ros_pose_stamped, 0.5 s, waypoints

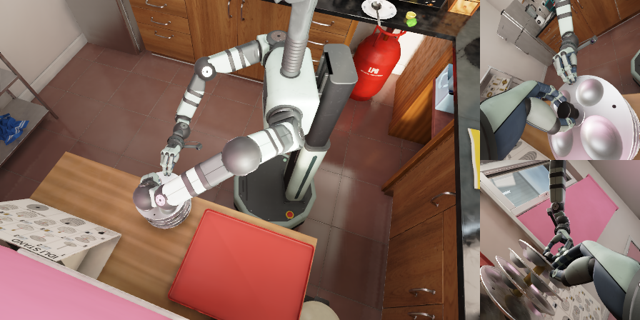R 480 263 141, 16 90 -41, 8 40 91, 0, tips 10 33 104, 17 45 105, 4 46 105, -8 36 47. L 495 345 176, 0 -1 -100, -38 92 -1, 30, tips 11 -17 104, 19 -59 105, 5 -60 105, -9 -36 47. Base. Camera 224 724 1049, 0 -49 -87, -100 0 0
right_pose: {position: {x: 0.4797, y: 0.2629, z: 0.1409}, orientation: {x: 0.079, y: 0.835, z: 0.542, w: 0.046}}
right_gripper: {position: 0.0000}
right_thumb: {thumb_x: 0.0103, thumb_y: 0.0332, thumb_z: 0.1038}
right_index: {index_x: 0.0168, index_y: 0.0445, index_z: 0.1049}
right_middle: {middle_x: 0.0036, middle_y: 0.0458, middle_z: 0.1049}
right_ring: {ring_x: -0.0082, ring_y: 0.0357, ring_z: 0.0466}
left_pose: {position: {x: 0.4952, y: 0.3450, z: 0.1761}, orientation: {x: 0.195, y: -0.981, z: 0.004, w: 0.003}}
left_gripper: {position: 0.0301}
left_thumb: {thumb_x: 0.0110, thumb_y: -0.0168, thumb_z: 0.1044}
left_index: {index_x: 0.0193, index_y: -0.0593, index_z: 0.1053}
left_middle: {middle_x: 0.0045, middle_y: -0.0597, middle_z: 0.1048}
left_ring: {ring_x: -0.0087, ring_y: -0.0363, ring_z: 0.0467}
base: {forward: 0.0000, left: 0.0000, turn_left: 0.000}

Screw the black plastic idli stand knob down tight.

right_pose: {position: {x: 0.4803, y: 0.2634, z: 0.1386}, orientation: {x: 0.080, y: 0.838, z: 0.539, w: 0.045}}
right_thumb: {thumb_x: 0.0135, thumb_y: 0.0584, thumb_z: 0.0909}
right_index: {index_x: 0.0165, index_y: 0.0318, index_z: 0.0992}
right_middle: {middle_x: 0.0043, middle_y: 0.0324, middle_z: 0.0973}
right_ring: {ring_x: -0.0082, ring_y: 0.0353, ring_z: 0.0469}
left_pose: {position: {x: 0.4952, y: 0.3450, z: 0.1741}, orientation: {x: 0.689, y: -0.725, z: -0.002, w: 0.005}}
left_gripper: {position: 0.0395}
left_thumb: {thumb_x: 0.0123, thumb_y: -0.0128, thumb_z: 0.1044}
left_index: {index_x: 0.0193, index_y: -0.0650, index_z: 0.1052}
left_middle: {middle_x: 0.0057, middle_y: -0.0650, middle_z: 0.1048}
left_ring: {ring_x: -0.0087, ring_y: -0.0343, ring_z: 0.0538}
base: {forward: 0.0000, left: 0.0001, turn_left: 0.000}
